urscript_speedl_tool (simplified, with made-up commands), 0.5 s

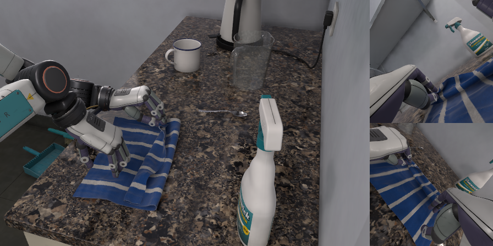R -169 523 574, -13 99 -1, 99 13 6, 40, tips 15 20 122, 21 75 123, 4 75 123, -13 76 119, -27 77 107. L -57 539 752, 72 69 -10, -69 73 5, 0, tips 16 -41 123, 22 -54 121, 4 -51 123, -12 -48 120, -28 -50 106. Camera 574, 0 59 81, 100 -1 0

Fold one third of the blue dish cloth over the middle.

right: speedl(in_tool([0.011, 0.025, -0.013, 0.00, 0.00, 0.00]), a=5)
right: rq_move(144)
right: set_thumb([0.000, 0.000, 0.000])
right: set_index([0.000, 0.000, 0.000])
right: set_middle([0.000, 0.000, 0.000])
right: set_ring([0.000, 0.000, 0.000])
right: set_little([0.000, 0.000, 0.000])
left: speedl(in_tool([0.001, 0.000, 0.001, 0.00, 0.00, 0.00]), a=5)
left: rq_move(255)
left: set_thumb([0.000, 0.000, 0.000])
left: set_index([0.000, 0.000, 0.000])
left: set_middle([0.000, 0.000, 0.000])
left: set_ring([0.000, 0.000, 0.000])
left: set_little([0.000, 0.000, 0.000])
